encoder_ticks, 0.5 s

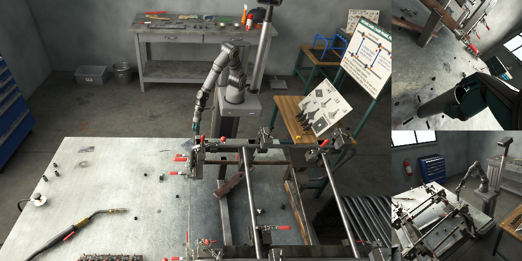R joints 42 20 -12 132 107 21 -131, 337 -277 163, 0 -2 -100, 91 -41 1, 30, tips 14 17 104, 18 61 105, 4 59 105. Torso joints 571. Base. Camera 1550 -329 1198, -76 3 -66, 1 100 3
2531,2276,1912,3548,3270,2286,561,30,14,17,104,18,61,105,4,59,105,571,0,0,2048

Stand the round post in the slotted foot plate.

2525,2298,1906,3546,3317,2296,517,15,16,45,95,16,41,99,5,50,102,571,0,0,2048
